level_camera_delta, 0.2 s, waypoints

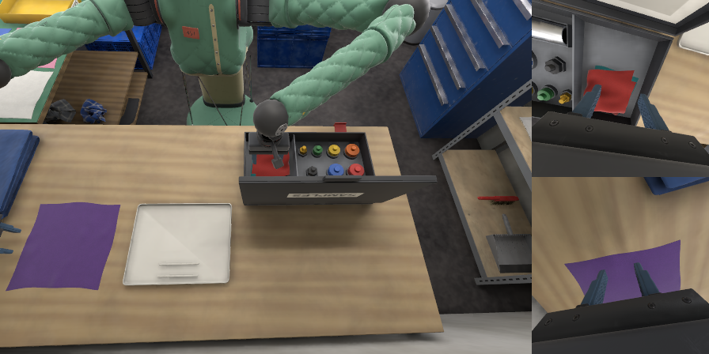R -696 756 136, 0 100 1, -2 -1 100, 48. L 34 697 383, 0 100 0, -100 0 -2, 66. Base. Camera 825, 4 91 42, 100 -4 0

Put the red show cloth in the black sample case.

R496502496499499500500 L500500500 B500500500
